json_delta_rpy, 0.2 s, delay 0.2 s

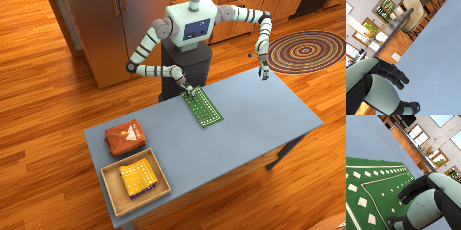R 380 -163 860, 29 10 -95, 90 32 31, 33, tips 12 17 104, 18 63 105, 4 62 105. L 502 308 972, 20 -3 -98, -97 15 -21, 34, tips 12 -16 104, 18 -63 105, 3 -62 105. Base. Camera 1230 -733 2098, -50 26 -82, 42 91 3

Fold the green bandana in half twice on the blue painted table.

{"right": {"position": {"x": -1.8, "y": 0.9, "z": -1.0}, "grip": 0.42, "thumb": {"thumb_x": 1.0, "thumb_y": 0.2, "thumb_z": 1.0}}}
